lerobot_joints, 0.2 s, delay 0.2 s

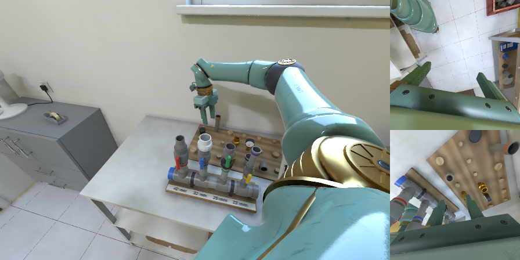R joints 101 63 -108 71 -121 113 -36, 453 -509 235, -22 -2 -98, 9 -100 0, 48. L joints 125 10 63 92 7 135 15, 212 580 529, 0 0 -100, 0 100 0, 110. Torso joints 395. Base. Head -46 40. Camera 107 -61 642, 53 -55 -64, -72 -70 0
{"right_j1.pos": 101.1, "right_j2.pos": 63.4, "right_j3.pos": -107.6, "right_j4.pos": 71.1, "right_j5.pos": -120.5, "right_j6.pos": 113.3, "right_j7.pos": -35.9, "right_grip.pos": 44, "left_j1.pos": 125.1, "left_j2.pos": 10.1, "left_j3.pos": 63.4, "left_j4.pos": 92.3, "left_j5.pos": 6.9, "left_j6.pos": 135.4, "left_j7.pos": 14.9, "left_grip.pos": 100, "t1.pos": 395.2, "forward.pos": 0.0, "left.pos": 0.0, "turn_left.pos": 0.0, "pan.pos": -45.9, "tilt.pos": 40.0}

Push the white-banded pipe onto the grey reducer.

{"right_j1.pos": 99.3, "right_j2.pos": 63.4, "right_j3.pos": -109.1, "right_j4.pos": 75.0, "right_j5.pos": -121.7, "right_j6.pos": 108.4, "right_j7.pos": -46.8, "right_grip.pos": 44, "left_j1.pos": 125.1, "left_j2.pos": 10.1, "left_j3.pos": 63.4, "left_j4.pos": 92.3, "left_j5.pos": 6.9, "left_j6.pos": 135.4, "left_j7.pos": 14.9, "left_grip.pos": 100, "t1.pos": 395.2, "forward.pos": 0.0, "left.pos": 0.0, "turn_left.pos": 0.0, "pan.pos": -45.8, "tilt.pos": 40.0}
